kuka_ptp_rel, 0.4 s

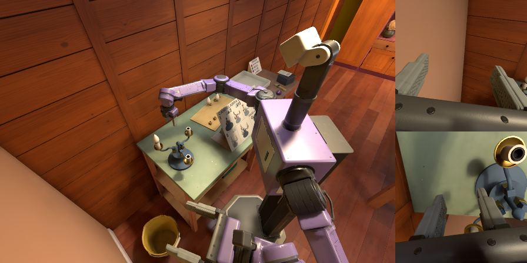R joints 82 51 103 84 36 122 113, 577 -327 234, 3 -11 -99, -83 55 -8, 48. L joints 145 120 77 137 80 55 -17, 433 363 546, 94 -34 -7, -35 -93 -13, 94. Torso joints 834. Base. Camera 380 496 1001, 3 -69 -72, -100 -1 -4

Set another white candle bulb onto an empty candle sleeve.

R: PTP_REL {A1 -2.33, A2 16.19, A3 -1.59, A4 11.75, A5 1.26, A6 -6.30, A7 -8.25}
